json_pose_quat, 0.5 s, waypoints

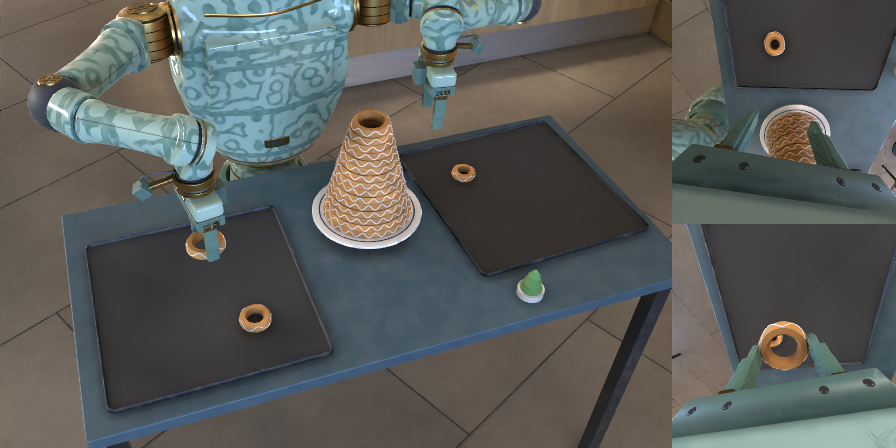R 575 -236 193, 1 0 -100, -99 -16 -1, 62. L 383 271 222, 0 0 -100, 99 -17 -1, 68. Base. Camera 1516 -326 1084, -69 24 -68, 32 95 0
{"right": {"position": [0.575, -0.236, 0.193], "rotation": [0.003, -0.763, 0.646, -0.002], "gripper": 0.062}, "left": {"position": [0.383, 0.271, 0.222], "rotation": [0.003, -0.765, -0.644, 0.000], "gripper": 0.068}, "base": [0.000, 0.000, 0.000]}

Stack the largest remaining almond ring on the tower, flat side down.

{"right": {"position": [0.506, -0.070, 0.274], "rotation": [0.002, -0.763, 0.646, 0.002], "gripper": 0.054}, "left": {"position": [0.354, 0.376, 0.074], "rotation": [0.004, -0.765, -0.644, -0.001]}}
